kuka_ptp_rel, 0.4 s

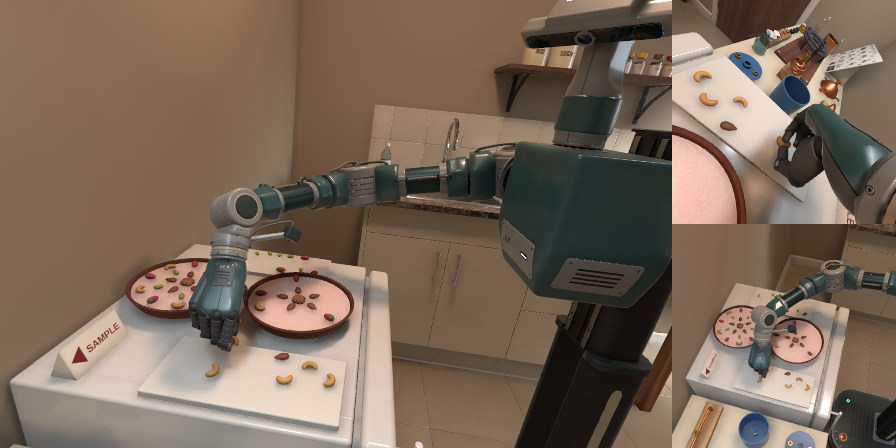R joints 76 12 -83 68 103 -63 -50, 560 132 44, 1 -1 -100, -15 99 -1, 0, tips 18 35 106, 19 56 108, 7 44 68, -10 40 61, -21 40 55. Torso joints 682. Base. Camera 369 580 432, 8 -94 -33, -99 -11 9

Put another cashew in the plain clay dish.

PTP_REL {A1 -0.19, A2 7.57, A3 2.91, A4 -3.08, A5 7.72, A6 -19.20, A7 -29.55}
SET_middle({middle_x 0.1, middle_y 1.1, middle_z -1.0})
SET_ring({ring_x 0.1, ring_y 0.5, ring_z -1.3})
SET_little({little_x -0.6, little_y 0.9, little_z -0.7})
